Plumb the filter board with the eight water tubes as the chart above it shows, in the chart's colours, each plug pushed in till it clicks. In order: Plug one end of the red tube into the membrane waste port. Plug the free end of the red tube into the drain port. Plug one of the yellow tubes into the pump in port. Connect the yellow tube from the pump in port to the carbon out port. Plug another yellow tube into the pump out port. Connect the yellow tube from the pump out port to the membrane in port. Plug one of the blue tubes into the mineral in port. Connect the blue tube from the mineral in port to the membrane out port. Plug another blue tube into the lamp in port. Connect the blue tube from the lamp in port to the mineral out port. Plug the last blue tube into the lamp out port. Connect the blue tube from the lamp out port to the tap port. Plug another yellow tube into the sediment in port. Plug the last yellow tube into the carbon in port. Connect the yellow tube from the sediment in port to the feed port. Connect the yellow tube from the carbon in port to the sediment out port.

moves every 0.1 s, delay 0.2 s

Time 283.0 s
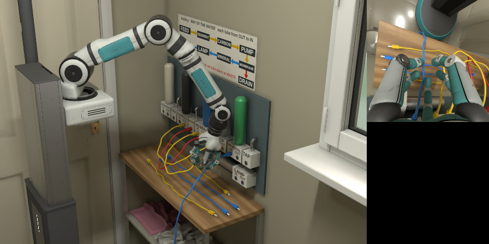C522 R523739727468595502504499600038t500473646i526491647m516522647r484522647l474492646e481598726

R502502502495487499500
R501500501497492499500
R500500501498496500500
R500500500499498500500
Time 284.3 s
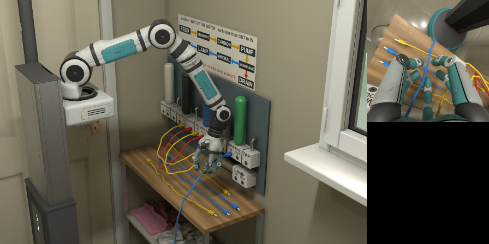C522 R525747730470594485483510598038t500473646i526491647m516522647r484522647l474492646e484604735

hold
R499499500
hold
Rt500501500i499501500m498498500r501498500l502500500
R499501500t500504500i495502500m497495500r503496500l505501500
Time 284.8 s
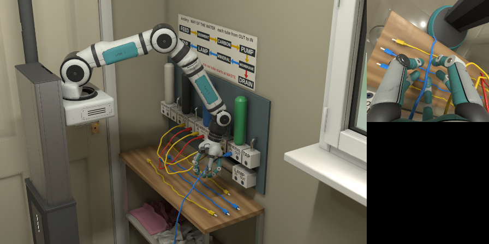C522 R525751730470594486484510598038t500473646i526491647m516522647r484522647l474492646e485608735

R499503500t500508501i492503500m496495500r503496500l508502500
R498503499t500504501i495502500m496495500r503495500l505502500
Rt500505500i495502500m496495500r503495500l505502500
R497501498t500503499i497501499m498497499r502497499l503501499
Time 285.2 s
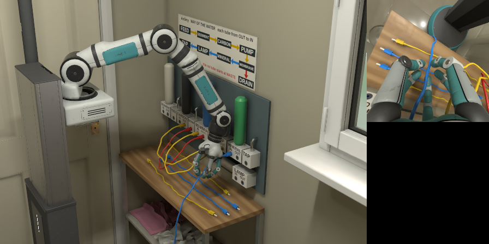C522 R525752730470594486484510598028t500478647i521493647m513518647r487518647l479493647e485609735

R497502498t500506498i493502497m496494497r504495497l507502497
R496503498t500502500i498500500m499499500r501499500l502501500
R496503498t500502499i497501499m497496498r503497499l503501499
R496503498t500499501i502499501m501502501r499501501l498499501
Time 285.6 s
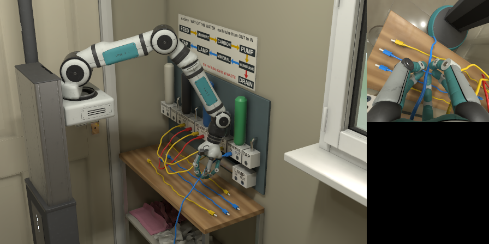C522 R524753729470594486484510598017t500483646i515495645m509513646r490513645l484495645e485609734

R496503498i501500501r500500501l499500501
R495503497r499501501
R496503497
hold
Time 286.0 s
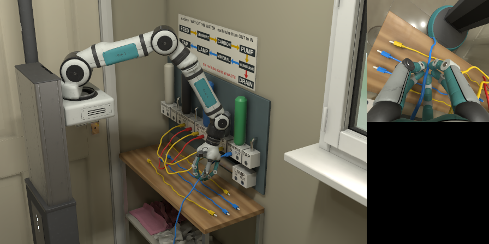C522 R522755728470594486484510598017t500483647i516495646m509513646r490514647l484495646e486610734

hold
R499499500
hold
R498499500t500502500i498500500m499499500r501498500l502500500
R497499499t500505500i496501500m498496500r503496500l505501500
R496499498500500499500t500504499i495502498m497496498r503496498l505501498
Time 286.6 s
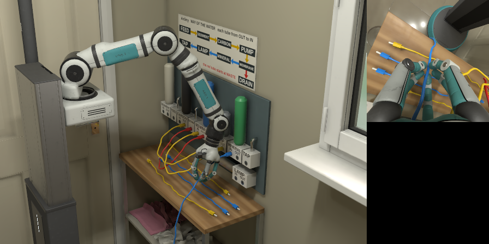C522 R522755728470594486484510598018t500483647i516495647m510514646r490514647l483495647e486610734

R495499497t500501500i499501500m500499500r501499500l501501500
R493499496t500501500i499500500m500499500r501499500l501500500
R490499495500500501500t500504498i495501497m497496498r503496498l505502498
R486499493499500503500t500505498i493502497r504495497l506502497
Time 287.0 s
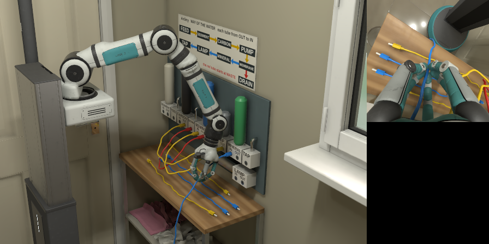C522 R520755727471595485484510598011t500486647i513496646m508511646r492511646l487496646e485609733

R481498489497499506500t500500501i499500500m499500500r500500501l501500500
R474498485495498509500t500498501m500501501r499501501l499499501
R466499480494497512500t500498501r500501501
R464497477494497512500
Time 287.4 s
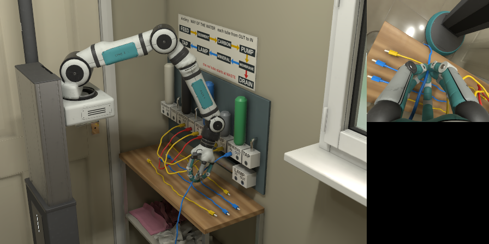C522 R514755724465592483483512598008t500488647i511496646m507510646r492510647l488497646e485608732

R463496476494497510500
R462496476494497509500
R461496476495498508500r501500499l501500500
R461496476496499507500
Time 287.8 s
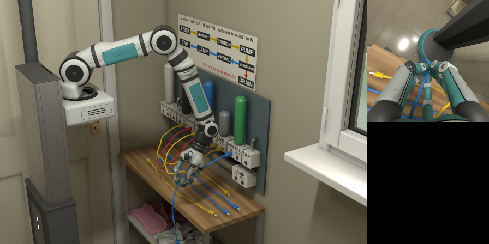C522 R499753714452584474476517596010t500487647i512496646m507511647r492511647l487496647e485609730

R462495477497500506500
R462496477497500505500
R462496476497499504500r501499499
R462496476497499504500l502500499
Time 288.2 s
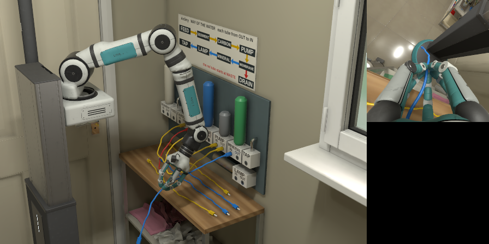C522 R480752703444577468473519594010t500487647i512496646m507511647r492511647l487496647e484606724

R462497477498500503500
R462497477498500502500r501499500l502501499
R461496477499500501500
R461496477501499499500
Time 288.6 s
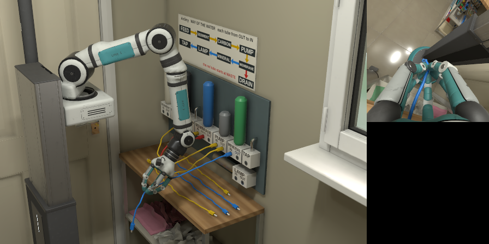C522 R466750694441573466472521594010t500487647i512496646m507511647r492511646l488496647e483605719

R459497476502499496500r502498499l502500500
R461496477503500494500r501499500
R466496480503500495500l501500500
R472497483502500496500
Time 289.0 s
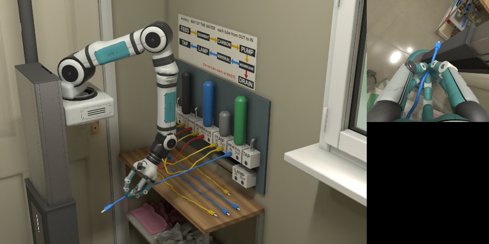C522 R449749684444576467472520594010t500487647i512496646m507511646r492511647l488496647e480601708

R477498487502500497500
R482498490502500497500
R488498494r501499499
R493499497500500499500l500500499
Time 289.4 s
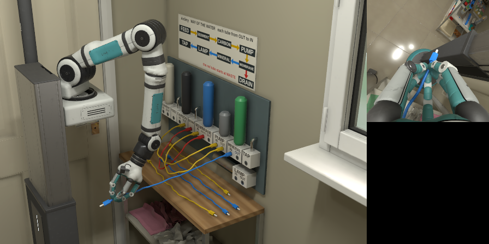C522 R438748677449581471474518595010t500487647i512496646m507511647r492511647l488496647e473597696

R496499498
Rr501499499
Ri501500501l501500499
hold
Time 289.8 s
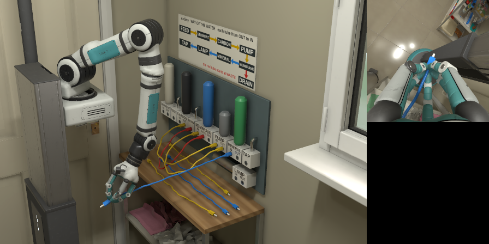C522 R436748676450582471474518595010t500487647i511496646m507511647r492511647l487496647e471595692

hold
Ri502499501
R498500500t500498500i505498501m502501500r500501499l499499500
R497500499i506498501l498499500
R496500498i506498502r499501499
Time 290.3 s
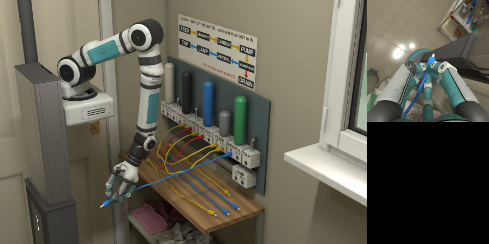C522 R436748676450581471474518595010t500487647i511496646m507511647r492511647l487496646e471595692

R494500498i507498502m501501500r500501499
R493500497i503499501
R493500496i499500500
R494500497
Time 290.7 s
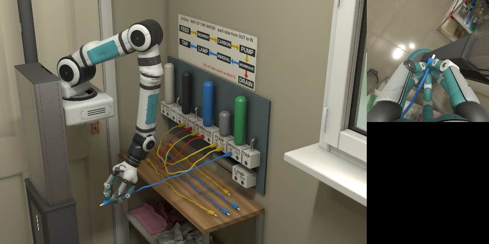C522 R434748675450581471474518595014t500485647i517494647m509512646r491513646l485495647e470596690

R495500498i497501499r500499500
R496500499
Rl502501500
hold
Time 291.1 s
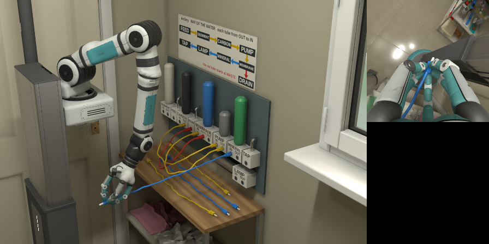C522 R432748674450581471474518595015t500485647i516495647m509512646r491513646l484495647e469596689

Rr502498500
Ri498501500l503501499
Rl504501498
Ri498501499r502497499
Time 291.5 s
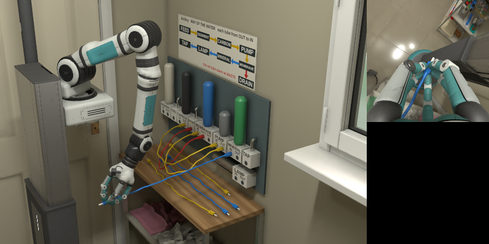C522 R432749674450581471474518595016t500485647i515495647m509512646r490514647l484495648e469596689

hold
Rr503497499l504500498
Rr503497498
Rl505501498
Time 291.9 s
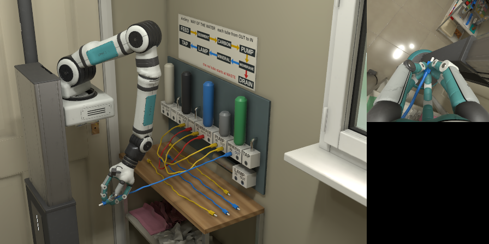C522 R432748674450581471474518595015t500485647i514495647m509512646r490513647l484495647e469596689

hold
Rr502497498l505501497
Rt500502500i500501500m499499500r501498499l503501498
Rt500506500i500501500m497496500l502501499
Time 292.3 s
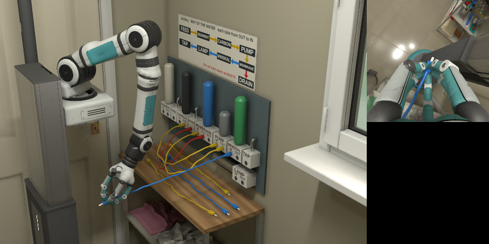C522 R432748674450581471474518595015t500485647i514495647m509512646r491513647l485495647e469596689

R500499500i499500500r500499500l501501500
R502499501t500500499i500499500m497496500
R504499503t500512492i484505490m490486489r511484489l518506489
R508498506t500524482i470510476m481474474r521471473l533510474
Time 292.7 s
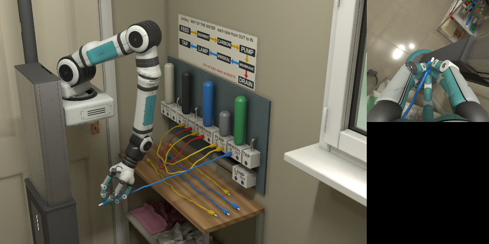C522 R432748674450581471474518595012t500488648i514496647m508511647r490514647l484495647e469596689

R513497510499502499500t500526482i469510475m480473471r521470471l535512471
R520494516495508499500t500523484i474509479m482476476r518474476l530510476
R527492523492515498500
R533489529492523496500t500524483i473509477m481475473r519473474l531511474
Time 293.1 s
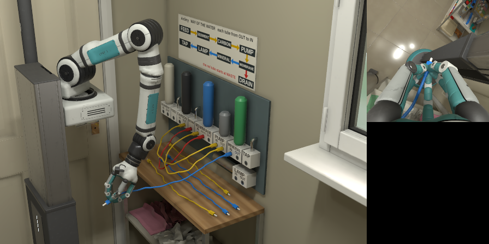C522 R436748676450581471475518595007t500489646i510497644m506508646r493511646l487495646e471595693

R536486533493530495500t500526480i469510473m479472469r520470470l534512470
R535486532495533494500t500529477i466511468m478470464r522468465l537513465
R531486530497534494500t500530476i465511466m477469462r523466463l538513463
R528487527500535495500
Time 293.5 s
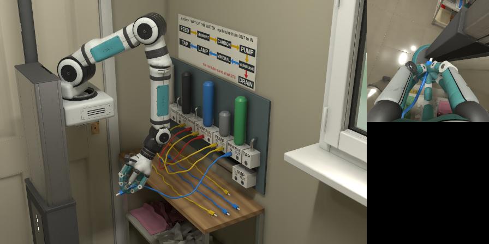C522 R449743688445581478506530595007t500489646i510497644m506508646r493511646l487495646e474591705

R527487526502535495500r523467463
R525487525504535496500
R524487524505535497500
R524488524507535497500
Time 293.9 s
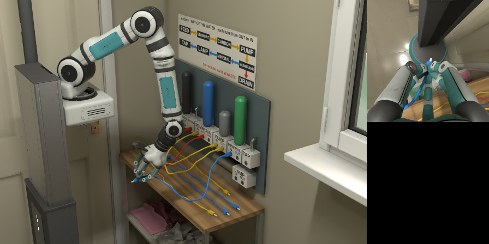C522 R463738701447585503553530579006t500490646i509497644m506508646r493511646l488495646e471587707

R523487524508535498500
R522487524509535499500
R522488525511534500500
R522488525512534501500
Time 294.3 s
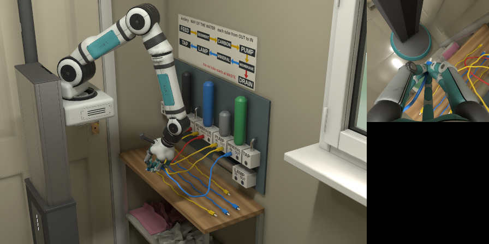C522 R474733713460585535586523545006t500490646i509497644m506508646r493511646l488495645e468584703

R522488526512533502500
R523488527513533502500
R523488528513533503500
R524487530514533504500
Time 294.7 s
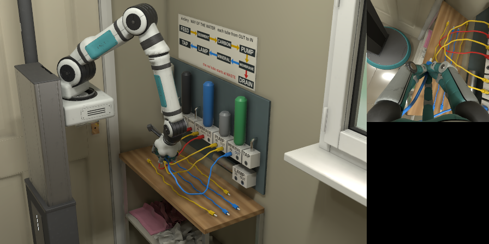C522 R485728725482577562598521502006t500490646i509497644m506508646r494511645l488495645e466583699

R525487533514533504500
R527486537514533504500
R529487541514532504500
R530489543513530503500
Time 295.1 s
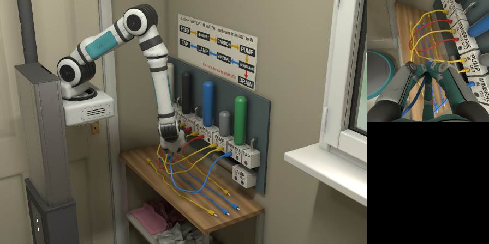C522 R497722738512563577587530462006t500490646i509497644m506508646r494511645l488495645e467584700

R529493545511528503500
R522506545509527504500
R514522543506526505500
R506530532503522505500
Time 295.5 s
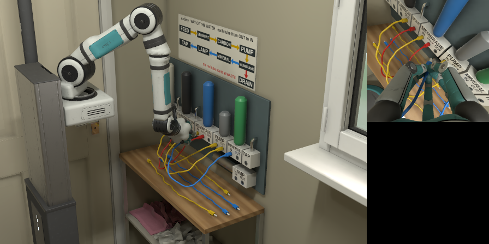C522 R513717759546550574559545433006t500490646i509497644m506508646r494511645l488495645e474586718

R501530520501517504500
R500524511500512502500
R502516507500508501500
R502508504500505500500t500527480i470510473m479472469r520470470l534512470
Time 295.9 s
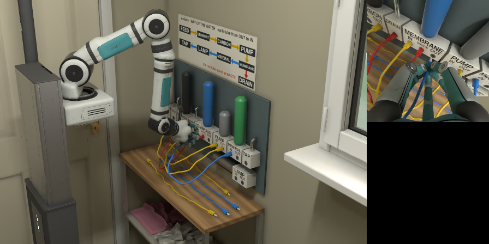C522 R517728771561550561536551422006t500490646i509497644m506508646r494511645l488495645e480595732

R501503501500503500500t500522485i475508480m483477476r517475477l528510477
R500501500
hold
hold
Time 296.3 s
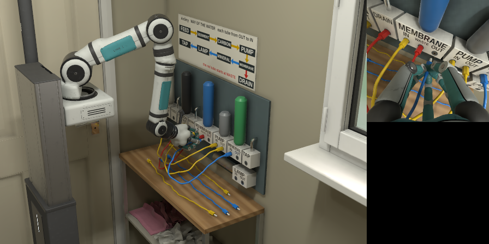C522 R518733773565551556529552419007t500489646i509497644m506508646r494511646l488495646e481600738

hold
hold
R504501502502502496500
R508502504503504493500
R509503505t500524483i473509478m481475475r518473475l530511475
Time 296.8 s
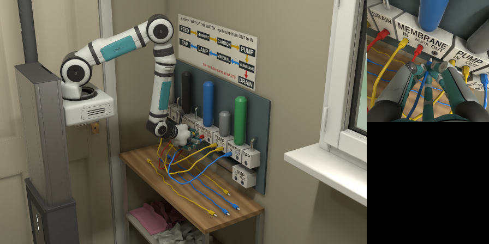C522 R518733773566550556529552419007t500489646i509497644m506508646r494511646l488495646e481600738

R508501505501501498500t500522484i475508479m482476476r517474477l529510477
R506501503
R504502501
R503502500
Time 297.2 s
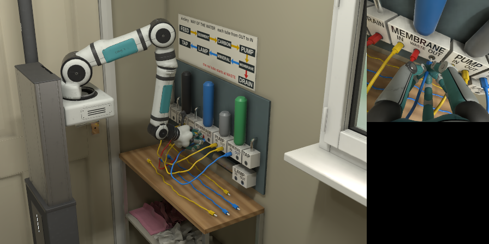C522 R522734775571545555529552420007t500489646i509497644m506508646r494511646l488495646e483605741

R502502500
R501501501
R501500501
R501499500
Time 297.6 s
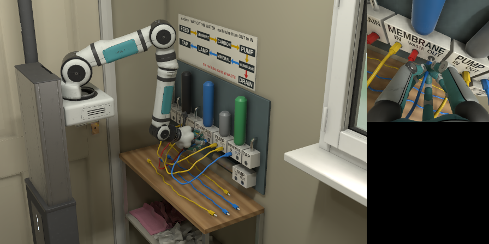C522 R524735776571545555529552420007t500489646i509497644m506508646r494511646l488495646e483606742

R501499500
R502498501i475508480
R504498502t500524483i473509478m481475474r518473475l530511475
R504499503t500523484i474508479m482476476r517474476l529511476
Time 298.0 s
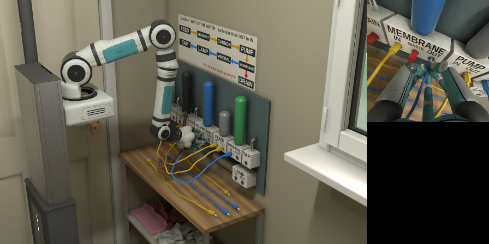C522 R524735776571545555529552420007t500489646i509497644m506508646r494511646l488495646e483606742

R504499503t500525482i472509476m481473472r519472473l532512473
R504499502t500528478i469510471m479471467r521469468l535512468
Rt500530475i466511466m477469462r522467463l538513463
hold
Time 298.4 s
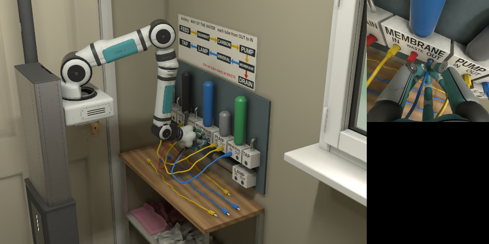C522 R526735777571545555529552420007t500490646i509497644m506508646r494511646l488495646e483606743

Rm477469463
hold
R503499502
R506499503
R508499504
R509499505
R511499506
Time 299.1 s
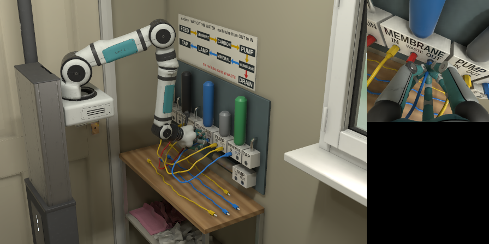C522 R526735777571545555529552420006t500490646i509497643m506508645r494511645l488495645e483606743

R512500507
R510500506
hold
hold
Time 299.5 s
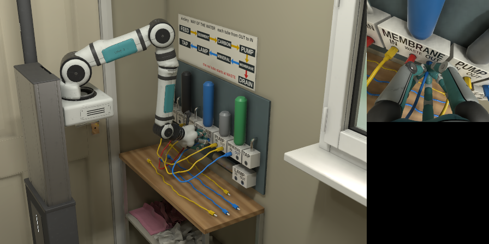C522 R527735778570545555529552420006t500490645i509497643m506508645r494511645l488496645e483605744

R505499502t500526480i470510472m480472468r520470469l534512469
R500499499t500510491i486504489m490486486r510484486l517506486
R498498498t500490499i509497500m505506498r496504498l495499498
R495497496t500483501i518494503m510514501r490511501l486496501
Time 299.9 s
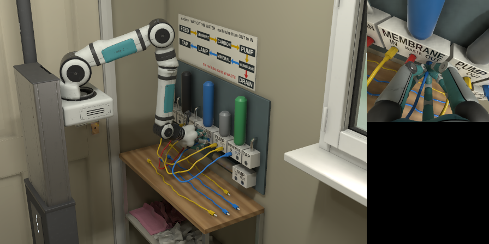C522 R527735778570545555529552420006t500490646i509497643m506508645r494511645l488495645e483605743

R491494492t500481502m511516502r488513502l484496502
R487490489501500500500t500489502m508511503r491511503l486496503
R488484486503500503500m503504501r497504501l495499501
R490478484507501507500t500501501
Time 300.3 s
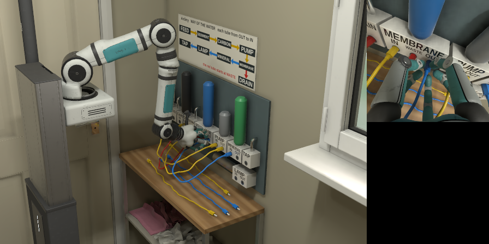C522 R526734777571545555529552420032t500475646i522493645m514519645r486519645l478492645e483604742

R494470478514503514500t500501500r501499500
R498464474519505520500l501500500
R504462467520506523500
R509465463518506524500
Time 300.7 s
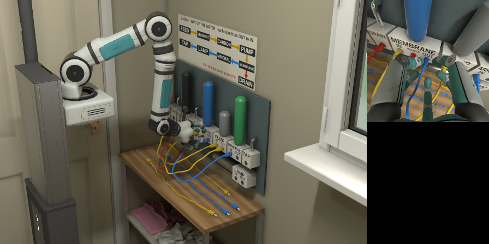C522 R522725770567546558521564426041t500472647i527491646m517523646r483523646l473491646e479595733

R514472458514506523500
R518480455509506523500
R520489454505507523500
R521497453501508523500
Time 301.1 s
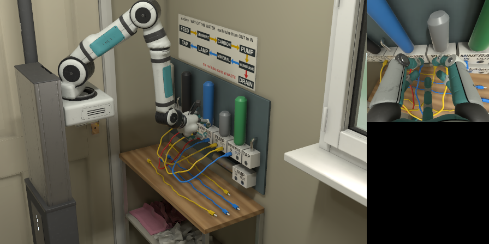C522 R524711755557550565490583445041t500472647i527491646m517523646r483523646l473491646e469580717

R521508455497508523500
R521517458494509523500
R519526463492511522500
R516533468490511522500
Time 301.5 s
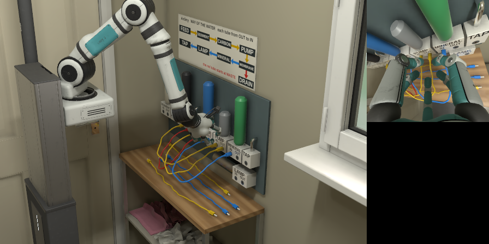C522 R533710735544565562457575450041t500472647i527491646m517523646r484523646l473491646e464577709

R513539475488512520500
R511543480486513518500
R509546485485513516500
R507547488484513513500
